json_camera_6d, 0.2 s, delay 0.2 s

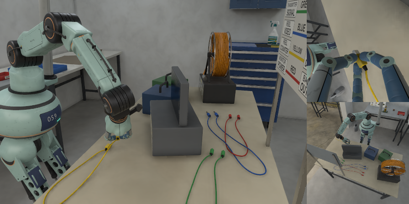R -134 125 926, -13 52 84, 18 85 -50, 9, tips 0 -10 145, 12 6 146, -14 7 146. Base. Camera 493, 0 -94 -34
{"arm": {"position": [-0.134, 0.125, 0.926], "rotation": [0.975, -0.086, 0.204, 0.180, 0.847, -0.500], "gripper": 0.009, "thumb": [0.000, -0.010, 0.145], "index": [0.012, 0.006, 0.146], "middle": [-0.014, 0.007, 0.146]}, "base": [0.000, 0.000, 0.000]}

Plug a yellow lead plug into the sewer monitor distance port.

{"arm": {"position": [-0.132, 0.110, 0.922], "rotation": [0.978, -0.084, 0.192, 0.173, 0.842, -0.512], "gripper": 0.000, "thumb": [0.000, -0.004, 0.142], "index": [-0.002, 0.001, 0.139], "middle": [-0.001, 0.003, 0.140]}, "base": [0.000, 0.000, 0.000]}
